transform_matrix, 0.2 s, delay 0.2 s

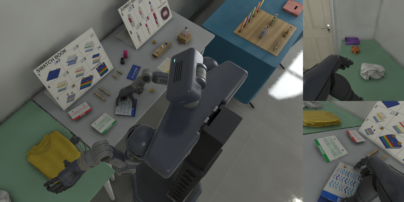R 420 -45 823, -22 34 -91, 83 56 1, 56, tips 15 -2 124, 16 94 125, 6 45 62, -10 42 56, -22 42 51. L 302 486 1112, 62 27 -73, 22 -96 -17, 96, tips 15 12 123, 21 -106 124, 4 -106 125, -13 -107 122, -28 -104 102. Base. Camera -141 498 2226, 28 -41 -87, -77 -63 5
right matrix: -0.515 0.827 -0.225 0.420 0.752 0.562 0.345 -0.045 0.411 0.009 -0.911 0.823; gripper: 0.056; thumb: 0.015 -0.002 0.124; index: 0.016 0.094 0.125; middle: 0.006 0.045 0.062; ring: -0.010 0.042 0.056; little: -0.022 0.042 0.051
left matrix: 0.751 0.218 0.623 0.302 0.057 -0.962 0.267 0.486 0.658 -0.165 -0.735 1.112; gripper: 0.096; thumb: 0.015 0.012 0.123; index: 0.021 -0.106 0.124; middle: 0.004 -0.106 0.125; ring: -0.013 -0.107 0.122; little: -0.028 -0.104 0.102
base: 0.000 0.000 0.000

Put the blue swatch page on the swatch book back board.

right matrix: -0.515 0.827 -0.225 0.420 0.752 0.562 0.344 -0.045 0.411 0.008 -0.912 0.818; gripper: 0.041; thumb: 0.015 0.010 0.126; index: 0.016 0.082 0.127; middle: 0.006 0.045 0.065; ring: -0.010 0.042 0.058; little: -0.022 0.041 0.052
left matrix: 0.751 0.218 0.623 0.302 0.057 -0.962 0.268 0.486 0.658 -0.165 -0.735 1.112
